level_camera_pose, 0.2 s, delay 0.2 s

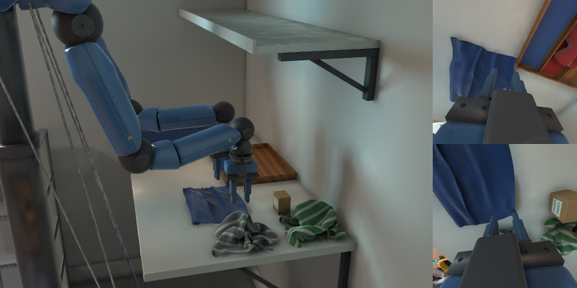R 66 648 1249, -1 100 -1, 98 2 19, 33. L 15 647 1426, -2 100 0, 92 2 39, 33. Base. Camera 709, 0 35 94, 100 1 0
R516662562499600499598502519033 L504662606498600500592502539033 B500500500

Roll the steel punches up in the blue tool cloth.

R518662563499600500598501519033 L505661607499600500592501539033
